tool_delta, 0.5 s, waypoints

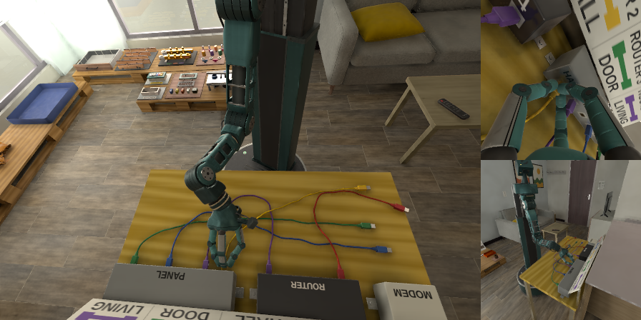R -107 639 107, -6 52 -85, -88 -43 -20, 6, tips 0 -15 152, 2 1 150, -15 8 151. Base. Camera 684, -8 82 57, 100 10 0

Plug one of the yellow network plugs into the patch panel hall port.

R497498475500500500517t500490500i514508502m491505500 B500500500
